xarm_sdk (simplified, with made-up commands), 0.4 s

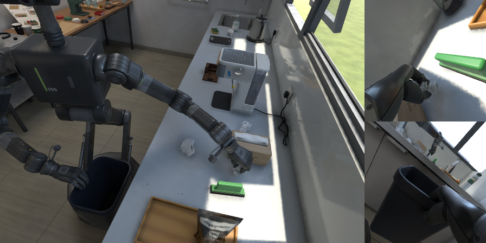R 266 59 682, 5 42 -91, 11 90 42, 0, tips 15 38 124, 21 54 125, 5 53 125, -13 54 120, -27 61 108. L 253 771 838, -17 20 -96, -53 -84 -8, 0, tips 15 -34 125, 24 -49 125, 6 -49 126, -10 -40 66, -21 -39 59. Base. Camera 764 475 1583, -73 3 -68, -2 100 7
right.set_servo_cartesian([265.8, 59.3, 681.6, 154.9, 0.0, 173.0])
right.set_gripper_position(3)
right.move_thumb(14.6, 38.1, 124.0)
right.move_index(20.7, 54.0, 125.1)
right.move_middle(4.6, 53.0, 125.2)
right.move_ring(-13.2, 54.4, 119.9)
right.move_little(-27.1, 61.4, 108.5)
left.set_servo_cartesian([252.8, 770.6, 838.4, -175.1, 14.5, -31.1])
left.set_gripper_position(3)
left.move_thumb(14.9, -34.0, 125.0)
left.move_index(24.2, -49.4, 125.0)
left.move_middle(6.3, -49.4, 125.9)
left.move_ring(-9.8, -40.2, 65.8)
left.move_little(-21.5, -39.0, 59.3)
base.move(0.0, 0.0, 0.0)

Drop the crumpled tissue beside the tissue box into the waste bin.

right.set_servo_cartesian([265.4, 59.7, 683.7, 154.2, 0.1, 173.0])
right.set_gripper_position(0)
right.move_thumb(15.1, 70.1, 108.1)
right.move_index(19.9, 40.0, 119.5)
right.move_middle(4.9, 42.8, 119.2)
right.move_ring(-12.6, 50.9, 118.5)
right.move_little(-26.9, 61.3, 108.4)
left.set_servo_cartesian([252.5, 771.0, 898.6, -175.1, 14.6, -31.1])
left.set_gripper_position(0)
left.move_thumb(19.7, -74.0, 105.4)
left.move_index(17.5, -30.2, 116.4)
left.move_middle(4.5, -32.6, 114.5)
left.move_ring(-9.7, -40.1, 60.6)
left.move_little(-19.9, -39.0, 54.4)
base.move(-0.1, -0.1, 0.0)
